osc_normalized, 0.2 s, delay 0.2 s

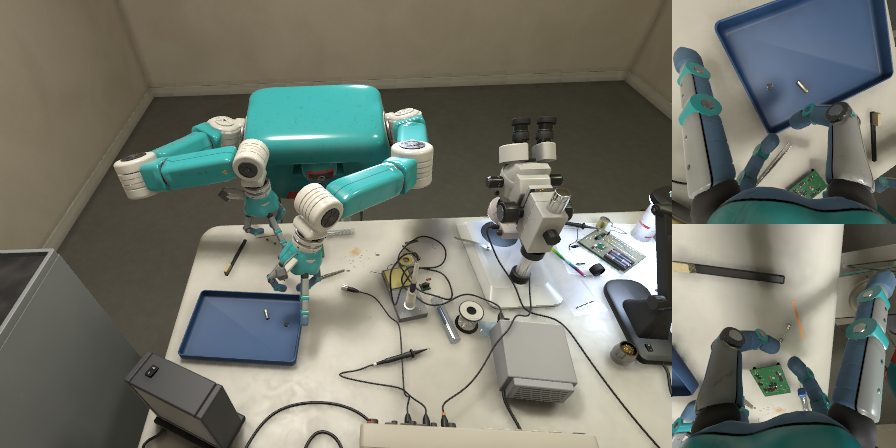R 433 -120 49, 0 1 -100, -60 80 1, 17, tips 0 -15 112, 94 0 110, 0 15 111, -92 0 112. L 637 -46 71, 19 -33 -93, 28 -89 37, 21, tips 0 17 111, 94 0 111, 0 -17 111, -95 0 110. Camera 1135 58 760, -71 -1 -71, 2 100 -3

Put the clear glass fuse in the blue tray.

[-0.007, 0.009, -0.090, 0.001, 0.000, -0.020, 0.74, 0.000, 0.000, 0.000, 0.000, 0.000, 0.000, 0.000, 0.000, 0.000, 0.000, 0.000, 0.000, -0.056, 0.200, 0.046, 0.161, 0.021, -0.072, 0.67, 0.000, 0.000, 0.000, 0.000, 0.000, 0.000, 0.000, 0.000, 0.000, -0.009, 0.000, -0.008]
